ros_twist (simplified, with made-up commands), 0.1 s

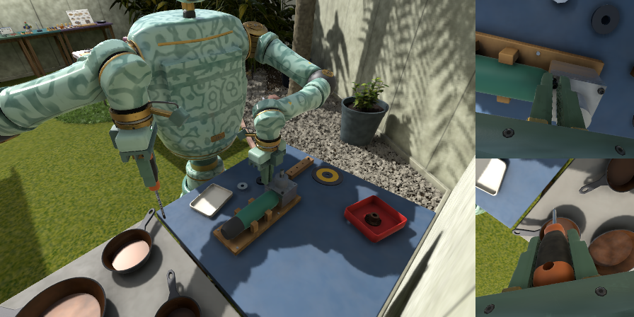R 399 -308 271, -1 -3 -100, 88 -47 1, 30. L 408 8 92, 0 0 -100, -11 99 0, 7. Base. Camera 830 -385 585, -67 46 -58, 60 80 -5

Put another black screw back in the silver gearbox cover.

right_twist: {linear: {x: 0.000, y: 0.000, z: 0.000}, angular: {x: 0.00, y: 0.00, z: 0.00}}
right_gripper: {position: 0.000}
left_twist: {linear: {x: -0.011, y: 0.002, z: -0.034}, angular: {x: 0.00, y: 0.00, z: 0.00}}
left_gripper: {position: 0.000}
cmd_vel: {linear: {x: 0.000, y: 0.000}, angular: {z: 0.00}}
